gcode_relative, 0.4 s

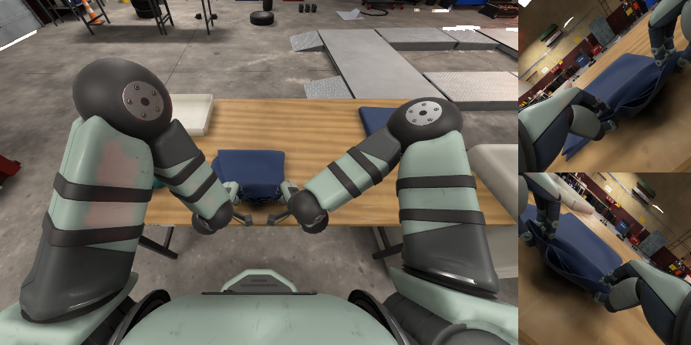R 403 -68 830, 19 22 -96, 98 3 20, 9, tips 13 29 104, 17 49 107, 3 53 107, -12 52 104. L 403 66 830, 20 -21 -96, -98 1 -21, 9, tips 14 -28 104, 19 -49 107, 3 -51 106, -12 -53 104. Base. Head 0 55. Camera 126 0 1372, 57 0 -82, 0 -100 0

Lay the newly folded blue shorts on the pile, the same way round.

T1 G91 G1 X-9.2 Y-0.4 Z0.9 A-0.3 B3.5 C0.8 S51.4
T1 M100 (thumb) -0.1 -10.1 0.4
T1 M100 (index) 0.0 8.0 -1.1
T1 M100 (middle) 0.7 6.1 -1.7
T1 M100 (ring) 0.9 5.8 -1.1
T2 G91 G1 X-9.3 Y-0.5 Z0.5 A0.1 B3.8 C-0.9 S51.9
T2 M100 (thumb) -0.1 10.3 0.5
T2 M100 (index) -1.0 -9.6 -1.3
T2 M100 (middle) -0.2 -8.3 -1.0
T2 M100 (ring) 1.2 -5.5 -1.3
